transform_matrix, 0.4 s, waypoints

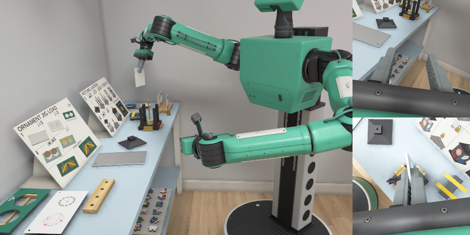R 400 -699 344, 48 13 -87, 27 -96 1, 2. L 609 61 231, -30 -93 -20, -95 31 1, 47. Base. Camera 1156 821 637, -52 -79 -33, -83 56 -5
right matrix: 0.835 0.273 0.478 0.400 0.241 -0.962 0.128 -0.699 0.494 0.009 -0.869 0.344; gripper: 0.002
left matrix: -0.056 -0.952 -0.302 0.609 -0.189 0.307 -0.933 0.061 0.980 0.005 -0.197 0.231; gripper: 0.047
base: 0.000 0.000 0.000

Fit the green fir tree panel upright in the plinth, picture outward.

right matrix: 0.653 0.657 0.375 0.403 0.574 -0.753 0.322 -0.692 0.494 0.005 -0.869 0.294; gripper: 0.000
left matrix: -0.056 -0.951 -0.303 0.609 -0.189 0.308 -0.933 0.061 0.980 0.005 -0.197 0.231
